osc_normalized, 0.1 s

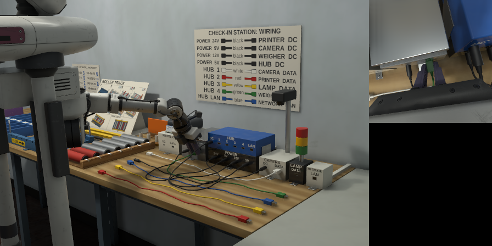R 876 93 44, 50 1 -87, 0 -100 -1, 17. Base. Camera -360 -1030 523, 71 67 -21, 68 -73 -4

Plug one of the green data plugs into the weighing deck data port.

[0.000, 0.000, 0.000, 0.000, 0.000, 0.000, 0.51, 0.000, 0.000, 0.000]
